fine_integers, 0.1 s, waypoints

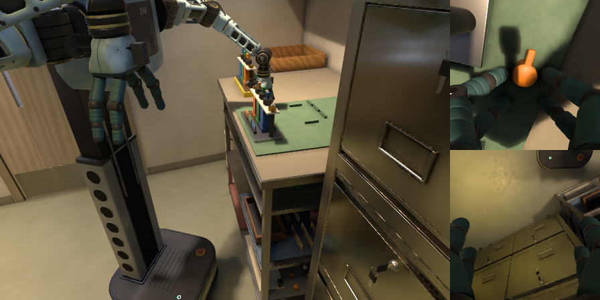R 303 -328 1209, 0 0 -100, 0 100 0, 112, tips 19 -66 131, 19 66 131, -19 66 131, -19 -66 131. L 362 541 887, 0 0 -100, -67 74 0, 34, tips 19 25 131, 19 -25 131, -19 -25 131, -19 25 131. Base. Camera 605 -694 1402, -29 80 -52, 95 31 -6
30256,-32833,120940,-5,-31396,13,11170,1858,-6585,13116,1857,6569,13121,-1857,6569,13121,-1857,-6569,13121,36236,54116,88658,-11254,29296,-2,3379,1853,2471,13116,1857,-2528,13108,-1857,-2517,13120,-1857,2549,13071,0,0,0

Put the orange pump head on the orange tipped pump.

30287,-32857,120927,-9,-31404,10,11170,1858,-6583,13116,1857,6567,13122,-1857,6567,13122,-1857,-6567,13122,36254,54104,88757,-11205,29316,-9,2053,1853,1271,13116,1857,-1328,13108,-1857,-1317,13120,-1857,1449,13071,4,-9,0
